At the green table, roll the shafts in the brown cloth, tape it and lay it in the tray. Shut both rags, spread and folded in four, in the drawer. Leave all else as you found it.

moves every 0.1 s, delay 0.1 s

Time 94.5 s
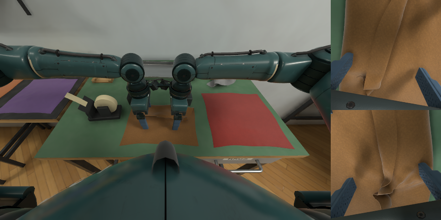C549 R509601324493600500501500600100e586539309 L482602325507600500499500400100e406533306 E500550

R500503500
hold
R500502499 L500502500
hold
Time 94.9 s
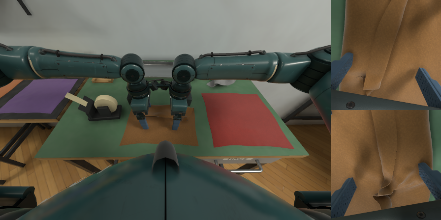C549 R509601324493600501501499600100e586539309 L482602325507600501499501400100e406533307 E500550

L500502499
R500501500 L500502499
hold
hold
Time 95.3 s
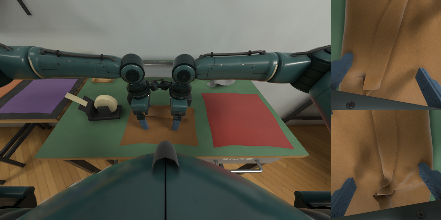C549 R509601324493600501501499600100e586539309 L482602325507600501499501400100e407533307 E500550

hold
R500502498 L500502498
R500502496 L500502496
R500502494 L500502494
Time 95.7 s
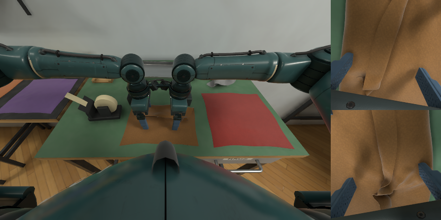C549 R509601324493600501501499600100e586539309 L482602324507600501499501400100e406533306 E500550

R500502493 L500502493
R499501502500500500500 L500499503500500500500
L501496507
hold
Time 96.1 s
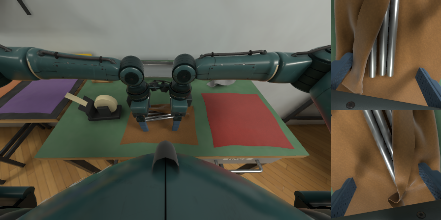C550 R509601323493600501501499600100e586539309 L482602324507600503499503400100e406533306 E500550

hold
hold
hold
hold
